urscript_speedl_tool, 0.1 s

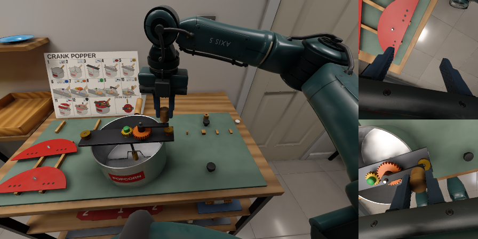R -41 257 329, -5 100 -1, 100 5 -1, 24. L -427 282 160, 1 100 0, 31 0 -95, 78. Base. Head -13 41. Camera 1314, 0 65 76, 100 0 0

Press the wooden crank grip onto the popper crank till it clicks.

speedl(in_tool([0.000, 0.000, 0.000, 0.00, 0.00, 0.00]), a=5) # right
rq_move(255) # right
speedl(in_tool([0.000, 0.000, 0.000, 0.00, 0.00, 0.00]), a=5) # left
rq_move(75) # left
set_base([0.000, 0.000, 0.00])
set_head([0.00, 0.00])
